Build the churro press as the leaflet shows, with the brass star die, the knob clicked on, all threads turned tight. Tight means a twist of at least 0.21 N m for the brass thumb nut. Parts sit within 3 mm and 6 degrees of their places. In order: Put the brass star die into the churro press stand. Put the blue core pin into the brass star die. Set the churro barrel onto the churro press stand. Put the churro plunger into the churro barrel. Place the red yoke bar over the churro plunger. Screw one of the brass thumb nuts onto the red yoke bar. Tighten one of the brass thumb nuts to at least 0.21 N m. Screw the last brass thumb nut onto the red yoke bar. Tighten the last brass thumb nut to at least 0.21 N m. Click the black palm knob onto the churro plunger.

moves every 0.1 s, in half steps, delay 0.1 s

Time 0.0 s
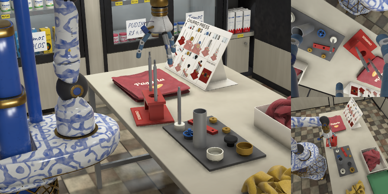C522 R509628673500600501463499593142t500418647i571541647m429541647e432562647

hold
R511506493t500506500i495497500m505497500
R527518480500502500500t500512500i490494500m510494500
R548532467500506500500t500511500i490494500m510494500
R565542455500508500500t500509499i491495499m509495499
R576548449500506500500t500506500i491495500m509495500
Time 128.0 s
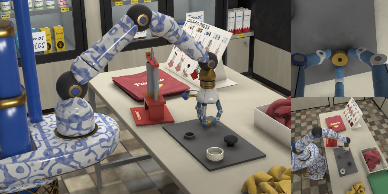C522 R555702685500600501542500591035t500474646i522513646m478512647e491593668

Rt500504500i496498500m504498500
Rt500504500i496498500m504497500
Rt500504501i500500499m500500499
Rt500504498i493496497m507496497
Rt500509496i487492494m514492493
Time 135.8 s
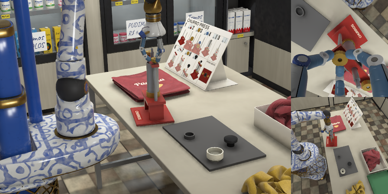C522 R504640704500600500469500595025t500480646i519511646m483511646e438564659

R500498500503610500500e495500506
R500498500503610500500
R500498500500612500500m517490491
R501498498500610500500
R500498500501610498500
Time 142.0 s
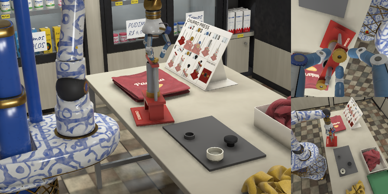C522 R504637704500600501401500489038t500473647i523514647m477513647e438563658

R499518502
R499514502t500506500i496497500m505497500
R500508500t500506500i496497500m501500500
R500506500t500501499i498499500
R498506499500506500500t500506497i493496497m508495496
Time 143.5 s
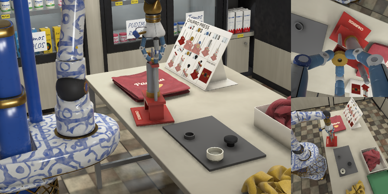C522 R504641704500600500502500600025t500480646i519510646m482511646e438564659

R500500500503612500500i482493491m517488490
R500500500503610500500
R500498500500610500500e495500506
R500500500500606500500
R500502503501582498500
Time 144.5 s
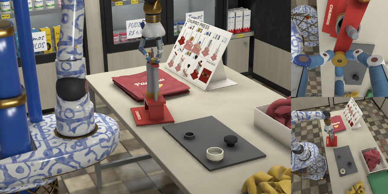C522 R504641704500600500597500476025t500480646i517511646m481510647e438564660

R500504500501606498500i484491492e494502508
R500504500503604500500
R500504500501606498500
R500504500500606500500
R500504500500604500500
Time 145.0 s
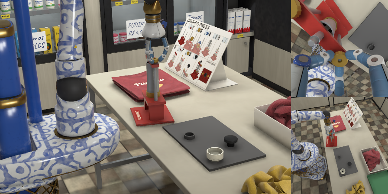C522 R504641704500600501532501405025t500480646i518511646m482510646e436564662

R500502500503604500500
R499502502503604500500
R499504502500602500500e490502515
R499502502500592500500
R499504502500582500500e485504524
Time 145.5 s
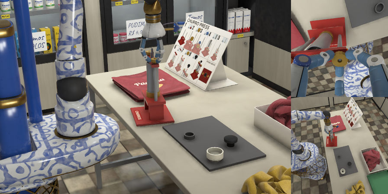C522 R504641705500600501440501420025t500480646i518511646m482511646e435564663

R498504499500568500500e468512557
R497502500500538500500
Re487506523
R500502500i482491491
hold
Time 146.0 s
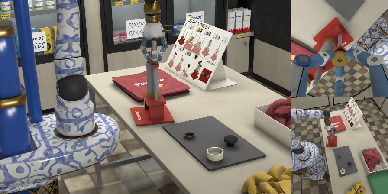C522 R504642705500600501414501450025t500480646i519510646m482511646e430566671

hold
R498500499t500509497i488494495m511492495
R498498499t500502499i497499499m503498499e494504511
R498492499t500499500i501500500m499500500e490506515
R499486502500492500500i501501500m499501500e491504514
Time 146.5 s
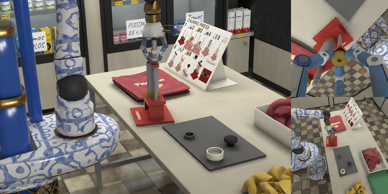C522 R504641705500600501414501449028t500478647i520511647m481511647e429567673

R500488500500452500500t500499499i501501499m499501499e499500502
R500494500497412500500t500498499i502501499m498501499
R500500500497394500500t500497500i503502500m497502500
R500500500499388502500t500497500
R500500500500388500500m498501501
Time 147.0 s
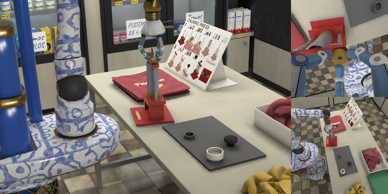C522 R504639705500600500473500404034t500475646i522513646m479513646e433565667

R500500500500390500500t500498500m498501500
R500500500500390500500
R500500500499390502500
R500500500497390500500
R500500500498390499500
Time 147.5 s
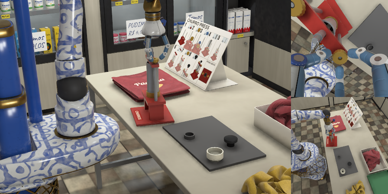C522 R504639705500600500570500429037t500473646i523513646m477514646e436564662

R500500500500390500500
R500500500499390502500
R500500500499390502500
R500500500499390502500
R500498500499390502500
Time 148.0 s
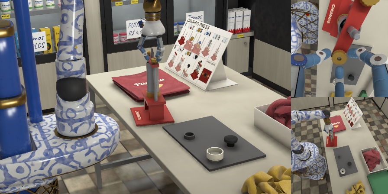C522 R504639705500600501597500524037t500473646i523513646m477514646e437564660

R500500500498390499500e499500502
R500500500498390499500
R499500502499390502500
R500500500499388502500
R501500498498390499500
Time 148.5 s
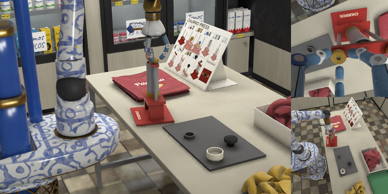C522 R504639705500600501527499596037t500473646i523513646m477514646e437564660

R500500500498390499500
R500500500499390502500
R500500500499390502500
R500500500498390499500
R500500500498388499500
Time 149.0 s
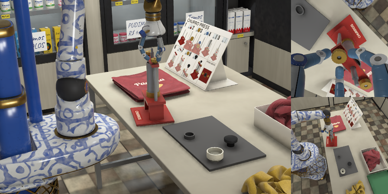C522 R504639705500600501431499572037t500473646i523513646m477514646e438564659

R500500500499390502500
R500500500499390502500
R498500499500396500500
R498500499498434499500m499501501
R500498500
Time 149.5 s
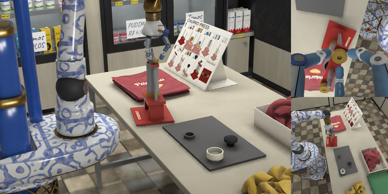C522 R504639704500600501400500490037t500473646i523513646m477513646e438564658

hold
R500500500
Rt500502501i498499501m503498500
R501502498t500504501i497498501m505497500
R501504498t500504500i496498500
R501506498t500506500i495497500m505497500
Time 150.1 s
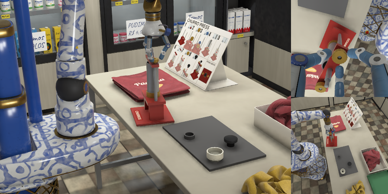C522 R504640704500600500401500489032t500476647i521512647m479512647e438564658

R500506500t500506500i495497500m505497500
R500504500t500501499i498499499m502499499
R500504500500506500500t500505497i492495496m509495496
R500504500503546500500t500511494i485491491m515491491e495500506
R500504500503588500500t500514494i482490490m518490490
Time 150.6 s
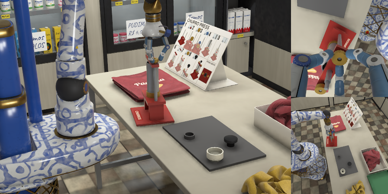C522 R504641704500600501400500496026t500479646i519510647m482511647e438564659

R500502500500606500500m517489490
R500500500500612500500i482492491
R500500500500612500500
R500500500503612500500m516490491
R500500500503612500500
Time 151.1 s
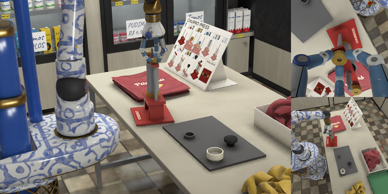C522 R504641704500600500443500582025t500479646i518510646m482510646e438564659

R500500500502610501500
R500500500500610500500
R500500500501610498500
R500500500503610500500
R500500500502612501500
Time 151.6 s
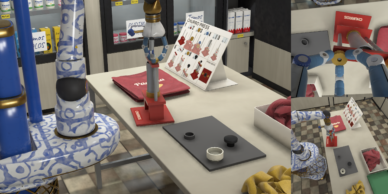C522 R504641704501600501542499591025t500479646i518510646m482510646e437564660

R500500500500612500500e495502509
R500500500501606498500
R500502500501580498500
R502504501501558498500
R502504501501568498500
